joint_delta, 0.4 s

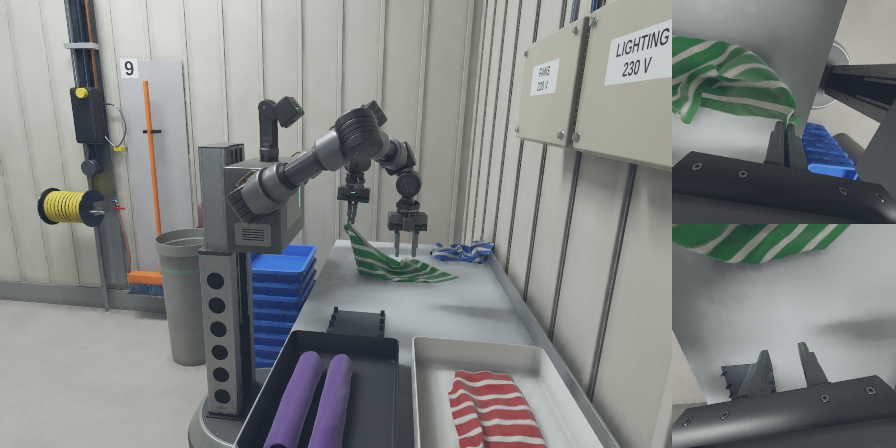R joints 125 19 -120 105 -65 27 76, 511 -164 156, 0 0 -100, 99 12 0, 39. L joints 129 12 -98 133 -60 31 125, 323 73 188, -8 0 -100, -100 1 8, 3. Torso joints 625. Base. Camera 468 -1401 558, -13 96 -25, 99 14 1

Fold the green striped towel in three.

R488462497463510504428500 L499483529491522548538497 B500500500
